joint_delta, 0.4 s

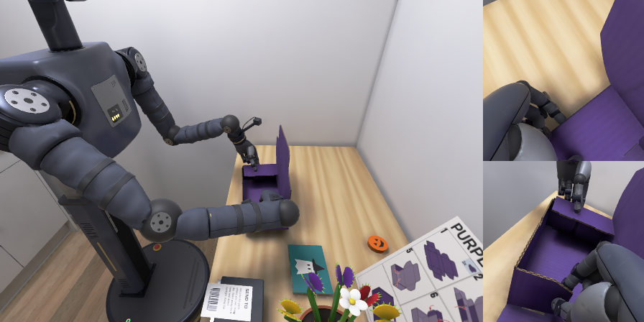R joints 46 13 -46 45 94 -78 -74, 533 -43 43, -28 24 -93, 6 97 23, 0, tips 15 42 123, 17 53 124, 6 45 63, -10 43 56, -22 42 50. L joints 10 12 -17 106 3 -92 109, 521 172 75, 33 -53 -78, -22 -85 48, 26, tips 15 -19 124, 15 -77 125, 6 -44 71, -10 -41 62, -22 -40 56. Torso joints 788. Base. Camera 520 -613 660, -6 82 -57, 100 5 -4

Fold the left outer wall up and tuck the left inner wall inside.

R506485497454502491485500t504523489i505476487m500500500r500500500l500500500 L559501346441335429592493t500496500i501506500m500500501r500500500l500500500
